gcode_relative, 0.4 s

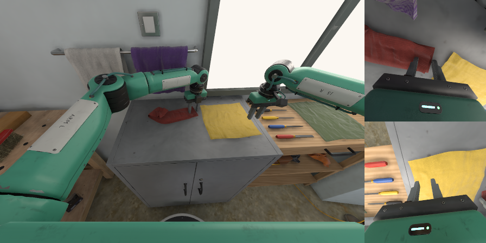R 559 -339 982, -1 1 -100, -14 99 1, 30. L 682 -66 918, -2 5 -100, 35 -93 -5, 38. Base. Head 0 45. Camera 137 -2 1372, 70 0 -71, 0 -100 0

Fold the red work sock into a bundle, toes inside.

T1 G91 G1 X-0.3 Y0.0 Z0.2
T2 G91 G1 X-1.1 Y3.4 Z-5.2 A-0.1 B0.0 C0.2 S25.8
